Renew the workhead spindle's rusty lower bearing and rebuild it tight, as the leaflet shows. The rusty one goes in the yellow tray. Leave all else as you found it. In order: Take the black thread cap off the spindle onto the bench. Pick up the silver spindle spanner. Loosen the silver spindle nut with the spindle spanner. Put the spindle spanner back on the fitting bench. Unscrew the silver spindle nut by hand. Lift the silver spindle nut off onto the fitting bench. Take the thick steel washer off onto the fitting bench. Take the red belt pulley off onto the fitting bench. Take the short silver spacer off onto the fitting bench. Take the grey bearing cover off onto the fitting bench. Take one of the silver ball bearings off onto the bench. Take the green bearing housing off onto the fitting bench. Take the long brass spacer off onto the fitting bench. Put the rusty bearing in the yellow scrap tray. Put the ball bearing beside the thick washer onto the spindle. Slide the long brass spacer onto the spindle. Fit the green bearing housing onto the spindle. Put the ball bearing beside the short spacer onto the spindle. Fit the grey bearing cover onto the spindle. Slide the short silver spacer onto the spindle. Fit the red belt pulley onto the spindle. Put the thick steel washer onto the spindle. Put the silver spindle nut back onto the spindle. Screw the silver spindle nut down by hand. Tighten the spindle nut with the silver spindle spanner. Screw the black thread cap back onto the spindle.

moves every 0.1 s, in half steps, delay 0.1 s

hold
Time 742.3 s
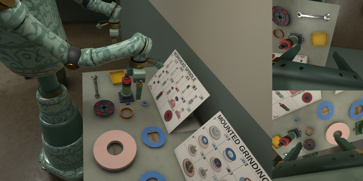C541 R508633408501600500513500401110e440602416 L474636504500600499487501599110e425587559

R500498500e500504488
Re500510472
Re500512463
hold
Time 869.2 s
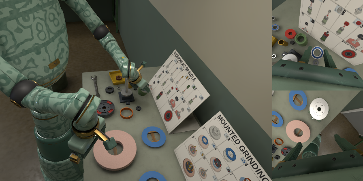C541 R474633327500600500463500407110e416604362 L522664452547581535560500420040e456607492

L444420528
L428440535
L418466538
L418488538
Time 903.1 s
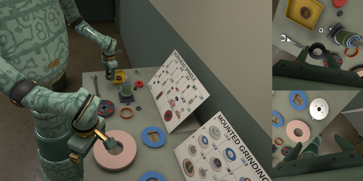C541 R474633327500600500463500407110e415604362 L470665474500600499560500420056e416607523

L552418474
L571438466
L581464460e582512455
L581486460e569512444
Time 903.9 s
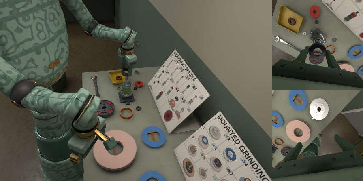C541 R474633327500600500463500407110e415604362 L495651462499600500561500421056e441609509

L500498500
hold
hold
hold
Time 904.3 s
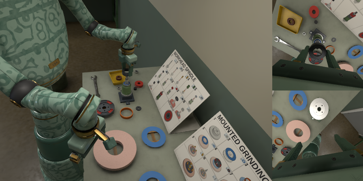C541 R474633327500600500463500407110e415604362 L495651462500600500561500421056e441609509

L498516501
L498534501502500499500
L500544500
L500546500
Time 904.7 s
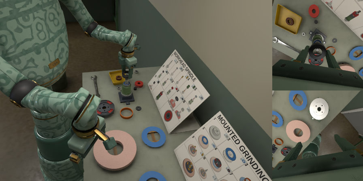C541 R474633327500600500463500407110e415604362 L495658462500600500561501421056e439610508

L498546501e486508492
L498544501e486508492
L498538501
L500532500
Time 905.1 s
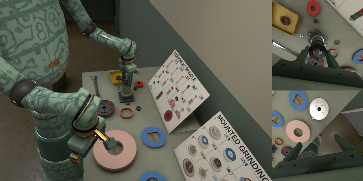C541 R474633327500600500463500407110e415604362 L495668462500600501561501421056e437611506

L500526500
L500520500
hold
L497502499
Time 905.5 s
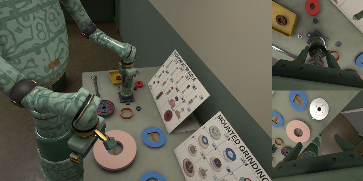C541 R474633327501600500463500407110e415604362 L495672462500600500561500420056e437612506

hold
hold
L497500499500500500516
hold
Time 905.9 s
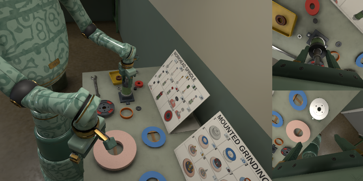C541 R474633327500600500463500407110e415604362 L495672462500600500561500421067e437612506

L500500500
hold
L500484500
L500456500
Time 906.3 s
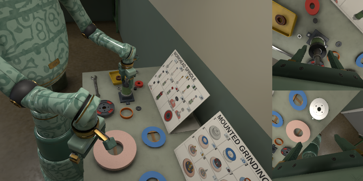C541 R474633327500600500463500407110e415604362 L495671462500600500561500420072e437611506

L500432500
L498420501e508494507
L500418504500500500470e514492508
L503420512e521486516
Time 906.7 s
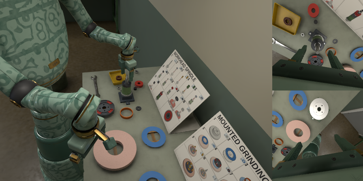C541 R474633327500600500463500407110e415604362 L495655462501600500561499421054e439610508

L508438537e518480531
L517466573e504476546
L523488600e491476552
L522500610e482478549
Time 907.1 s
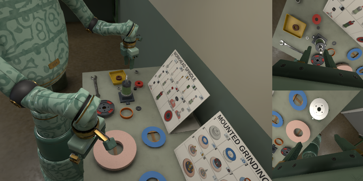C541 R474633327500600500463500407110e415604362 L498646477501600500561499421042e439605518

L523506612501500502500e481482543
L524512609e484484532
L525522608e486488524
L524532606e488492516
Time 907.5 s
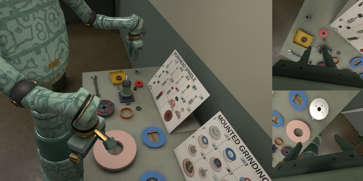C541 R474633327501600500463500407110e415604362 L504649501500600500561500421042e436602525

L521544601e493496508
L520558595e501498502
L518572582e509500495
L516586567e517504486
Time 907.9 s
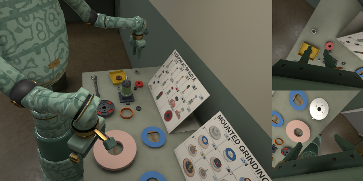C541 R474633327501600500463500407110e415604362 L508662522499600499561500421042e436601526

L512596549
L506600531
L504590519
L502568508
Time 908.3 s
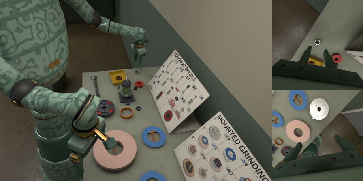C541 R474633327501600500463500407110e415604362 L510683530499600499561500421042e443602520

L500542500
hold
L499502498
hold
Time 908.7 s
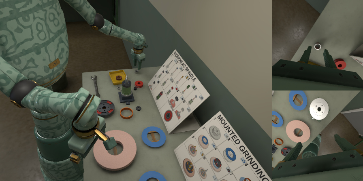C541 R474633327500600500463500407110e415604362 L510689530500600500561500420042e445602518

hold
hold
hold
L501516497
L501532497498500501500
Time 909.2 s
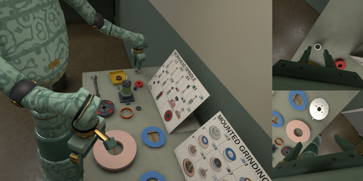C541 R474633327501600500463500407110e415604362 L510690530500600500561500421042e446602517

L502534499
L500530500
L498526501
L498520501
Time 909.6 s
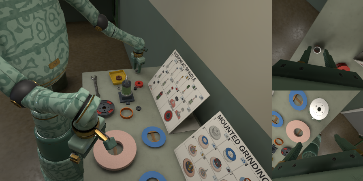C541 R474633327500600500463500407110e415604362 L510697530500600499561500420042e453601513

L500510500
hold
hold
L498498501500500500460
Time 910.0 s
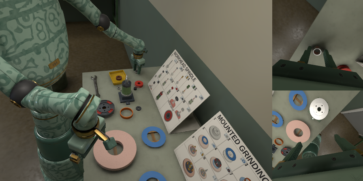C541 R474633327500600500463500407110e415604362 L510699530500600500560500420042e455601512

L500498500500500500460
L500500500500500500470
hold
hold
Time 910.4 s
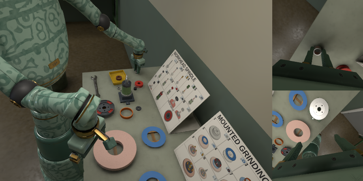C541 R474633327500600500463500407110e415604362 L510699530500600500560500420026e455600512

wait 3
L500470500
L498438497
L497414490
L493398481
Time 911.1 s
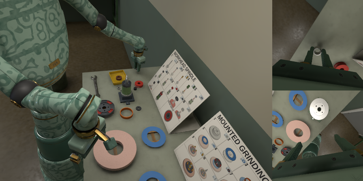C541 R474633327500600500463500407110e415604362 L510690529500600500561500420026e444603519

L491394468e453502530
L489400453
L486410436
L482422425
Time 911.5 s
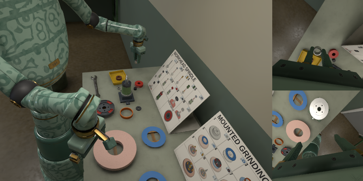C541 R474633327500600500463500407110e416604362 L508667522501600500561500421026e435603524

L478436411
L478448402e496512481
L477464396e502516471
L476474391500502500500e508516470
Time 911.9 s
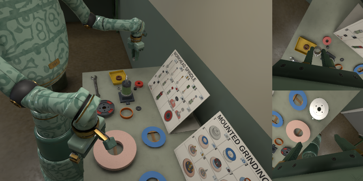C541 R474633327500600500463500407110e415604362 L504654502500600500561500421026e434605521

L475482389e509518464
L474488390e512520456
L475494392e513520451
L477498400e512520449
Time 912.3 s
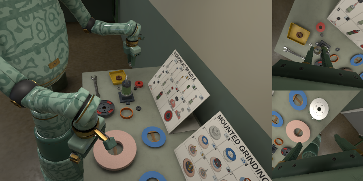C541 R474633327500600500463500407110e415604362 L498651478500600500560500420026e436609512

L482498420e509516456
L488500443
L494500469
hold
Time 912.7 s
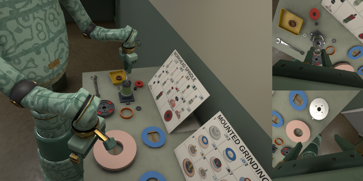C541 R474633327500600500463500407110e415604362 L495651462500600500560500420026e438612504

L498498501
hold
L500498500500498500500
hold
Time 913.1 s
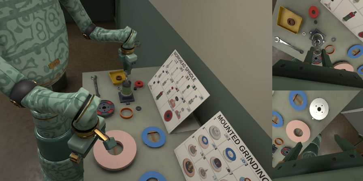C541 R474633327500600500463500407110e415604362 L495651462500600500560500420026e438612504

L500500500
hold
L498502501
L498512501
L498524504
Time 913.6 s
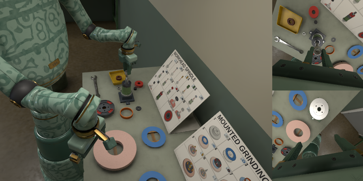C541 R474633327500600500463500407110e415604362 L495651462500600500561500420026e438612504

L498536504
L498542501
L499540498
L499536498
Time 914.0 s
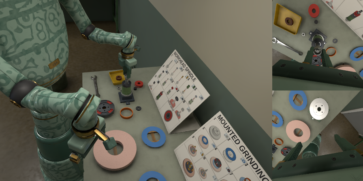C541 R474633327500600500463500407110e415604362 L495660462499600500561500420026e436612504

L498534501
L497532499e491504496
L497528499e492504493
L496522498
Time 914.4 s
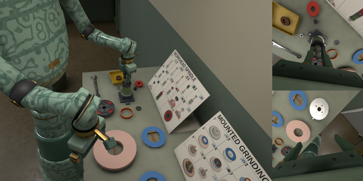C541 R474633327500600500463500407110e415604362 L495667462500600500561500420026e435613503

hold
L497510499
hold
hold
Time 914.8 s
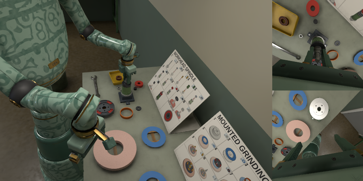C541 R474633327501600500463500407110e415604362 L495668462500600500561500420026e435613503

L499508498498466501500
L499506498497438499500
L499502498499466498500
L499500498500510500500
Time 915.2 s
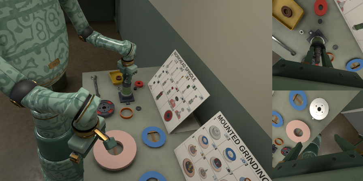C541 R474633327500600500463500407110e415604362 L495669462501600500579499438026e433614501

L499502498501536502500
L499502498500544500500
L499502498500530500500
hold
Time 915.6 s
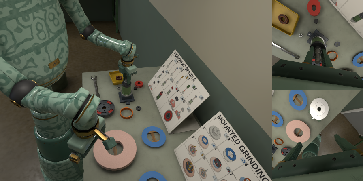C541 R474633327501600500463500407110e415604362 L495669462500600500561500420026e435613504

hold
L499502498500500500516
hold
hold
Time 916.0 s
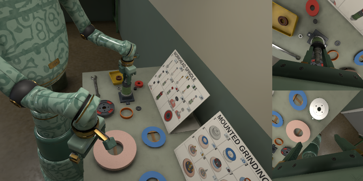C541 R474633327500600500463500407110e415604362 L495669462500600500560500420042e435613504

hold
L498494501e495504496
L498472501
L498448501
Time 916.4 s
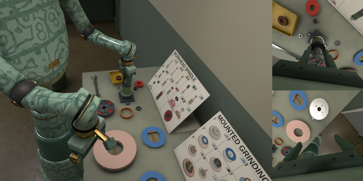C541 R474633327500600500463500407110e415604362 L495667462500600500560500420042e435613504

L500428500
L501420502500500500530
L510428513
L521442532e533478529
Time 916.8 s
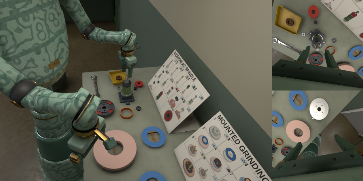C541 R474633327501600500463500407110e415604362 L496651463501600500560499420072e438612506

L536466558e534468547
L550490582e524472542
L554514589e512482525
L551534584e507490512
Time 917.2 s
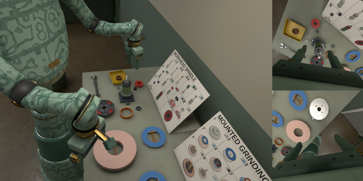C541 R474633327501600500463500407110e415604362 L506648479500600499560499420072e443606514

L543558570500500500500e503498501
L534582554e502504492
L523596540
L516602528
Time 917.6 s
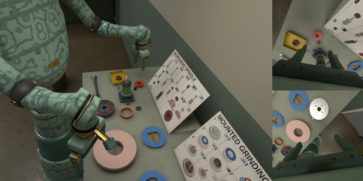C541 R474633327501600500463500407110e415604362 L513665492499600499560500420072e444606513

L510602517
L505596509
L502576503
L498552501
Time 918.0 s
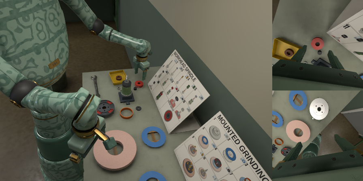C541 R474633327501600500463500407110e415604362 L515685495499600499560500420072e448607508

L497528499
hold
hold
hold
